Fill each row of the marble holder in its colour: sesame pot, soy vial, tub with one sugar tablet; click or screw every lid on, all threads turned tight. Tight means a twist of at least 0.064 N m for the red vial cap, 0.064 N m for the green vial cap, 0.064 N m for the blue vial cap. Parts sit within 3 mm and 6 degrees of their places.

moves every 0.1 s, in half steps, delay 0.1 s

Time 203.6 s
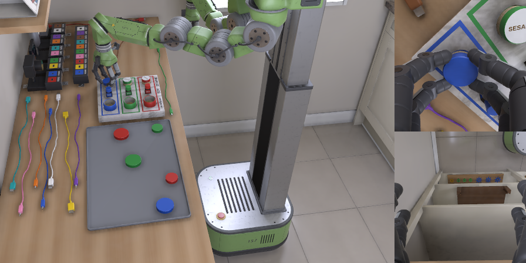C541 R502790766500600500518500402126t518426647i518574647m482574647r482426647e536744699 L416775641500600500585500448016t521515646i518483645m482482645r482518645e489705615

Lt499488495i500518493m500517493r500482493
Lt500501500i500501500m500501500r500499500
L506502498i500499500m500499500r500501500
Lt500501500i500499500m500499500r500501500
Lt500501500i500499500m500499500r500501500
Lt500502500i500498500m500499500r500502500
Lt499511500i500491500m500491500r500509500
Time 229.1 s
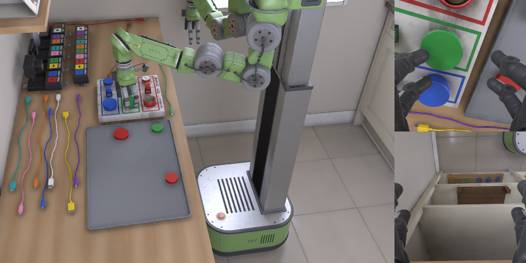C541 R502790766500600500518500402126t518426647i518574647m482574647r482426647e536744699 L441768596500600500547500412070t519542647i518457647m482457646r482543646e517718591

L492498410500474500500
L492508412500474500500
L494516418500474500500
L495526434498474502500
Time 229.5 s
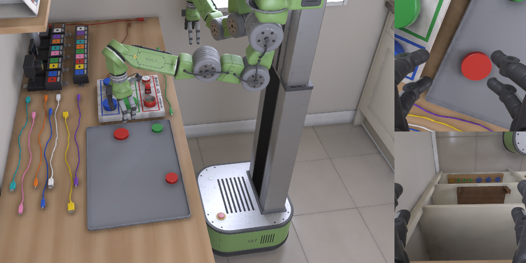C541 R502790766500600500518500402126t518426647i518574647m482574647r482426647e536744699 L439769579501600500561500421069t519542647i518457647m482457646r482543646e515717586

L498534454498474502500
L501532476500478500500
L500522492500484500500
L502512498
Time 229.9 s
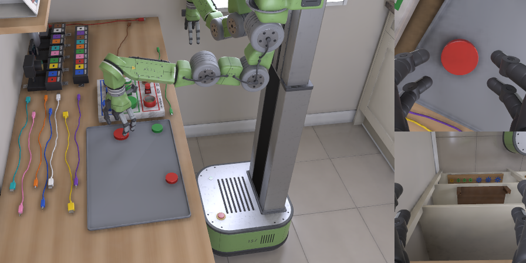C541 R502790766500600500518500402126t518426647i518574647m482574647r482426647e536744699 L438776571501600500575500434069t519542647i518457647m482457646r482543646e514720582

L502502500498498502500
hold
hold
L502512498t500497500i500503500m500503501r500497501
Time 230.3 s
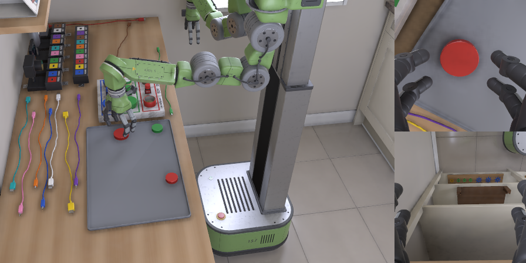C541 R502790766500600500518500402126t518426647i518574647m482574647r482426647e536744699 L438777571500600499575500434069t519542647i518457647m482457646r482543646e514720582

L500526498502500500500t500495500i500505500m500505501r500495501
L502534498m500505500r500495500
L502530500t500495500i500505500m500505500r500495500
L502522500t500495500i500505500m500505500r500495500
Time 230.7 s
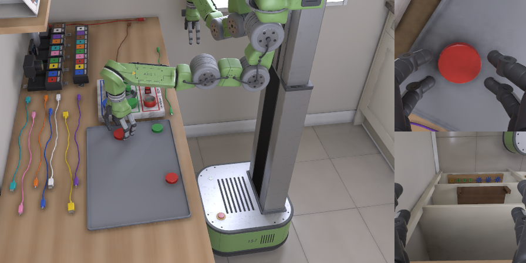C541 R502790766500600500518500402126t518426647i518574647m482574647r482426647e536744699 L438782571500600500575500434061t519538647i518461647m482461647r482539647e514722582

L502510500t500495500i500505500m500505500r500495500
Lt500494500i500505500m500505500r500495500
Lt500494500i500505500m500505500r500495500
Lt500494500i500505500m500505500r500495500
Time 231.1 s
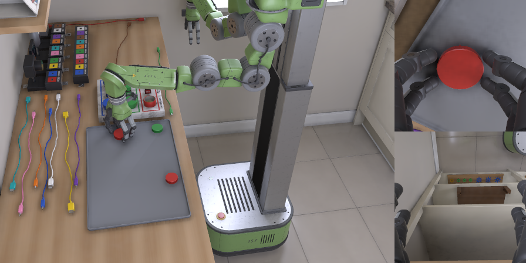C541 R502790766500600500518500402126t518426647i518574647m482574647r482426647e536744699 L438784571500600500575500434048t519531647i518467647m482467647r482533647e514724582

L502502498t500494500i500506500m500505500r500495500
Lt500494500i500506500m500505500r500495500
L502500498t500499500i500502500m500500499r500495500
L502492498500504500500t500500499i500500499r500495500
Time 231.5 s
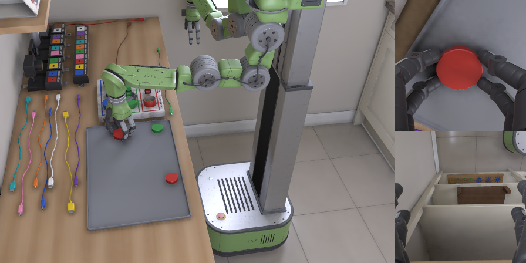C541 R502790766500600500518500402126t518426647i518574647m482574647r482426647e536744699 L438784571500600500575500434042t519527648i518470647m482469647r482529647e514724582

L504480500500510500500t500493498i500507498m500507498r500494498
L506462506500516500500t500483495i500522494m500522495r500481494
L511450515500522500500t500474491i500535487m500535488r500469487
L524446535500524500500t500473489i500538484m500538485r500465485
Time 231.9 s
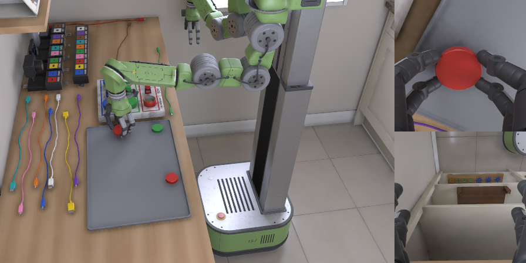C541 R502790766500600500518500402126t518426647i518574647m482574647r482426647e536744699 L439777573500600500567500426037t519525647i518471646m482471646r482526646e515721583

L535448558500522500500
L543462572500522500500t499474489m500535486
L546478578500524498500i500536485
L548490580500524498500
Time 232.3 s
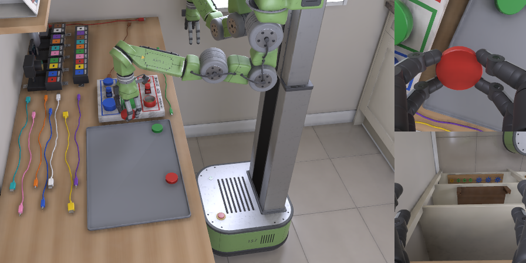C541 R502790766500600500518500402126t518426647i518574647m482574647r482426647e536744699 L447769587499600499554500416036t520524646i518472646m482472646r482526646e524719588

L546496580502522498500
L546500578502522498500
L546502576500524498500
L541504566500524498500
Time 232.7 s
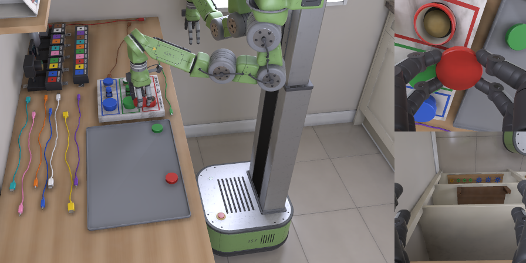C541 R502790766500600500518500402126t518426647i518574647m482574647r482426647e536744699 L456769602500600499541500409036t520524646i518472646m482472646r482526646e529723592

L532506552502522498500
L521508531502518500500t498477491i501533487m501532488r501469488
L511510515502514500500t498482493i501526491m501525492r501476491
Li501527491m501525492
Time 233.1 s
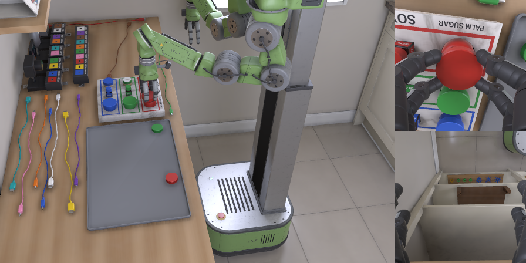C541 R502790766500600500518500402126t518426647i518574647m482574647r482426647e536744699 L461770612500600500525500403037t519524646i518472646m482471646r482526646e534727595

L502502500i501527491m501526492r501476492
Li501527491m501526492r501476492
hold
hold
L504502498
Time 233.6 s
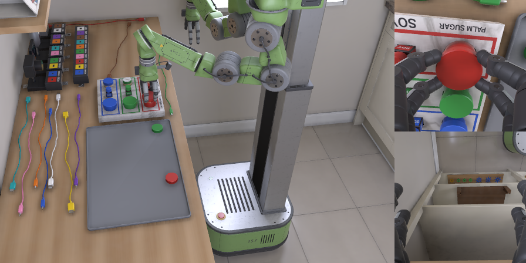C541 R502790766500600500518500402126t518426647i518574647m482574647r482426647e536744699 L461771612500600500525500403037t519525646i518472646m482471646r482526646e534727595

L504508498
L504512498
L502514498
L502508498
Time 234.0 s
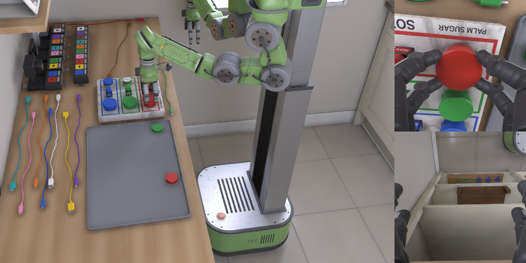C541 R502790766500600500518500402126t518426647i518574647m482574647r482426647e536744699 L462773612500600500525500403037t519525646i518472646m482471646r482526646e535728595

hold
hold
L502506498
L502514498
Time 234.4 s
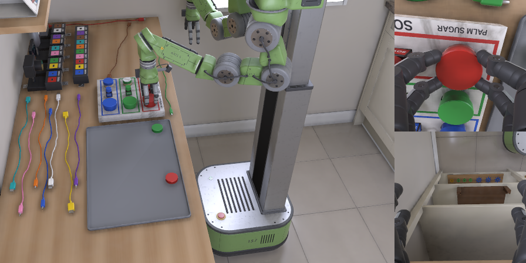C541 R502790766500600500518500402126t518426647i518574647m482574647r482426647e536744699 L462774612500600500525500403037t519525646i518472646m482471646r482526646e535729595

L502518498
L504524498t499479492i501530489m501529489r501472489
L504530498t499476491i501533487m501533487r501469487
L504536498t499474489i500536485m500536485r500466485
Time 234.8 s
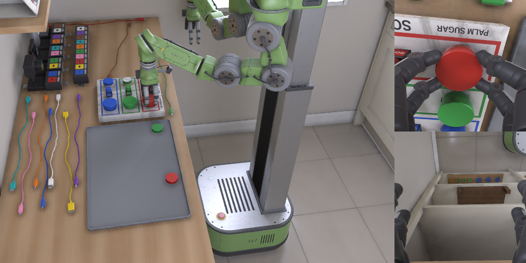C541 R502790766500600500518500402126t518426647i518574647m482574647r482426647e536744699 L461775612499600500525501403036t519525646i518472646m482472646r482526646e535730595

Lm500535486
L504530498
L502516498t499474490
L502502498
